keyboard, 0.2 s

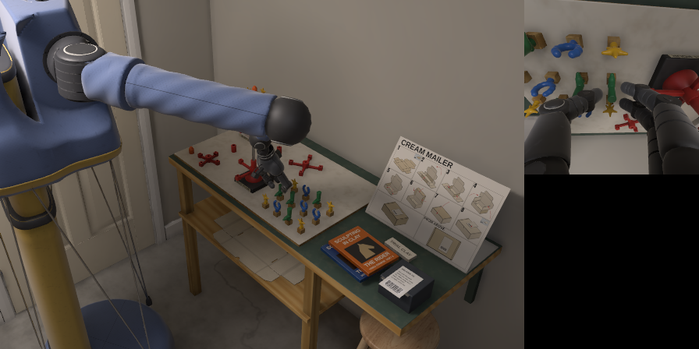R 55 1216 1694, 25 93 29, -65 -6 76, 28, tips 0 -26 177, 15 24 178, -15 25 178. Base. Camera 1300, 0 57 82, 100 1 0

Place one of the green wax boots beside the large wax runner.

> a1 f8 x1 thumb 0 2 0 index 0 -1 -1 middle 0 -2 -1
